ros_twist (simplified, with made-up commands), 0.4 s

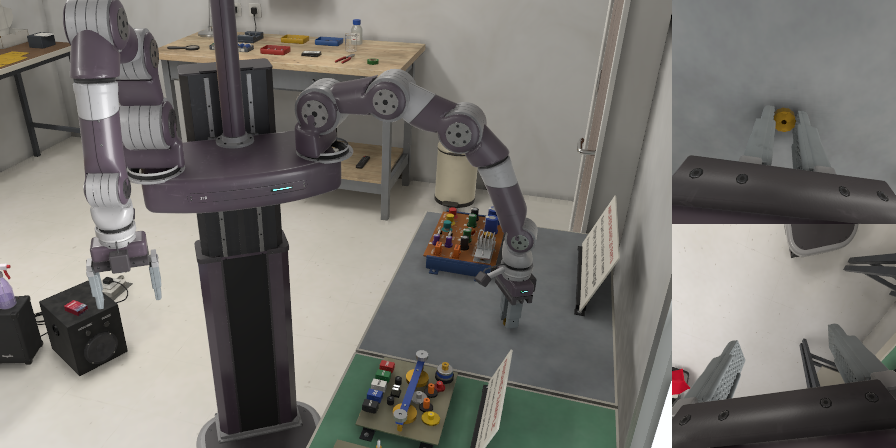R 321 -260 245, 0 0 -100, 0 100 0, 94. L 319 561 20, 0 -1 -100, -100 8 0, 23. Base. Camera 1402 -136 938, -85 22 -47, 26 97 -1

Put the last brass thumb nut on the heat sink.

right_twist: {linear: {x: 0.000, y: 0.000, z: 0.000}, angular: {x: 0.00, y: 0.00, z: 0.00}}
right_gripper: {position: 0.094}
left_twist: {linear: {x: 0.001, y: 0.000, z: 0.071}, angular: {x: 0.00, y: 0.00, z: 0.02}}
left_gripper: {position: 0.000}
cmd_vel: {linear: {x: 0.000, y: 0.000}, angular: {z: 0.000}}
